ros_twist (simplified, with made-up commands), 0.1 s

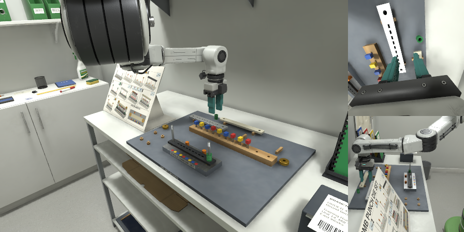R 858 220 85, 0 -1 -100, 100 -1 0, 38. Base. Camera 169 -333 443, 58 71 -40, 75 -66 -7

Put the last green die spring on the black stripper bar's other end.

twist: {linear: {x: 0.112, y: 0.080, z: -0.067}, angular: {x: 0.00, y: 0.00, z: 0.00}}
gripper: {position: 0.038}
cmd_vel: {linear: {x: 0.000, y: 0.000}, angular: {z: 0.00}}
